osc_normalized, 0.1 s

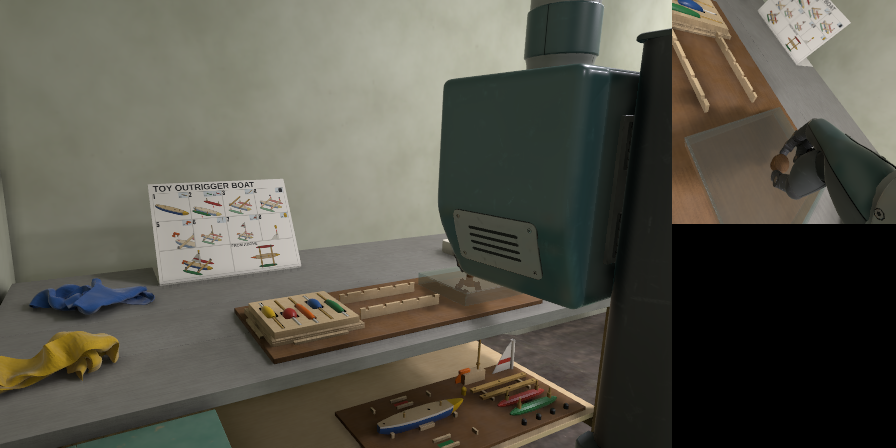R 539 -438 70, 0 -1 -100, 91 42 0, 12, tips 15 28 124, 15 66 125, 6 44 70, -10 40 62, -21 40 56. Base. Camera -274 488 422, 83 -52 -20, -53 -85 1

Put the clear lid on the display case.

[0.003, -0.001, 0.061, 0.000, 0.000, 0.000, 1.00, 0.000, 0.000, 0.000, 0.000, 0.000, 0.000, -0.001, 0.000, -0.010, 0.000, 0.000, -0.010, 0.000, 0.000, 0.000, 0.000, 0.000, 0.000]
